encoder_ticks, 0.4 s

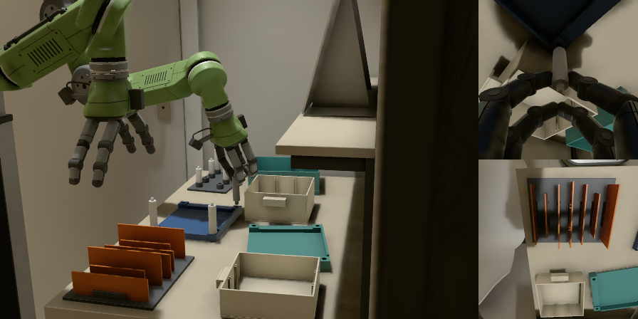R joints 8 -37 70 82 116 153 18, 391 -240 205, 0 0 -100, 0 100 0, 126, tips 18 -101 127, 18 102 129, -18 102 129, -18 -102 129. L joints -16 -1 15 89 127 112 107, 510 150 92, 26 22 -94, -64 77 1, 9, tips 18 14 146, 18 -11 146, -18 -5 145, -18 5 145. Torso joints 812. Base. Camera 795 -1053 447, -23 94 -25, 97 23 -2
2138,1627,2842,2980,3364,3789,2250,126,18,-101,127,18,102,129,-18,102,129,-18,-102,129,1868,2039,2215,3061,3494,3321,3266,9,18,14,146,18,-11,146,-18,-5,145,-18,5,145,812,0,0,2048

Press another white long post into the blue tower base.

2138,1627,2842,2980,3364,3789,2250,126,18,-102,126,18,102,128,-18,102,128,-18,-102,128,1866,2051,2199,3038,3505,3296,3284,0,18,-12,132,18,25,123,-18,28,121,-18,-29,121,812,0,0,2048
